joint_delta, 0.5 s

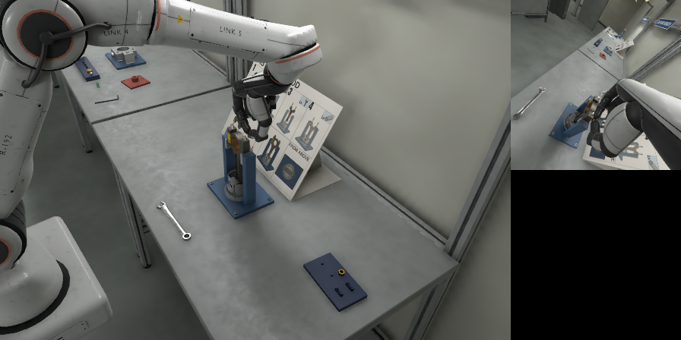R joints 12 24 86 -115 -90 102, 630 17 241, 0 0 -100, 16 99 0, 0, tips 24 51 154, 26 79 157, 9 63 91, -14 60 82, -31 58 74. Torso joints 530. Base. Camera 127 -633 778, 49 62 -62, 78 -62 0

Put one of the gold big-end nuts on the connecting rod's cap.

R470508494502506496500t500503499i501496498m500499500r500500500l501500500 B500500500
